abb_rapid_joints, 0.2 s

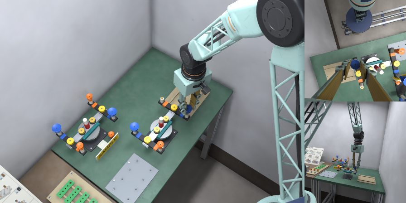R joints 22 24 127 0 30 -1, 560 -218 183, 0 0 -100, 38 93 0, 37. Torso joints 151. Base. Camera 240 432 1312, 34 -43 -84, -80 -60 -1
MoveAbsJ [22.4,23.5,126.5,0.4,30.2,-0.5], vmax, fine, tool0;
g_MoveTo 37.5;
Set_torso [150.5];
Set_base [0.0,0.0,0.0];

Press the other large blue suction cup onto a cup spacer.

MoveAbsJ [22.4,23.6,126.6,0.1,30.0,-0.2], vmax, fine, tool0;
g_MoveTo 35.8;
Set_base [0.1,0.1,0.0];
